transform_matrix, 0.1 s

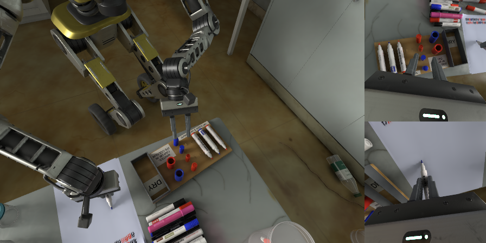R 415 -373 44, -2 1 -100, -48 -88 0, 14. L 454 -91 113, 51 -36 -78, -57 -82 0, 33. Base. Camera 650 -323 670, -35 41 -85, 71 70 4
right matrix: 0.877 -0.480 -0.023 0.415 -0.479 -0.878 0.014 -0.373 -0.027 -0.001 -1.000 0.044; gripper: 0.014
left matrix: 0.641 -0.570 0.514 0.454 -0.444 -0.822 -0.357 -0.091 0.626 0.001 -0.780 0.113; gripper: 0.033
base: 0.000 0.000 0.000

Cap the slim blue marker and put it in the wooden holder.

right matrix: 0.877 -0.479 -0.024 0.413 -0.479 -0.878 0.014 -0.372 -0.028 -0.001 -1.000 0.042; gripper: 0.000
left matrix: 0.641 -0.569 0.514 0.460 -0.443 -0.822 -0.358 -0.094 0.626 0.001 -0.780 0.075; gripper: 0.032
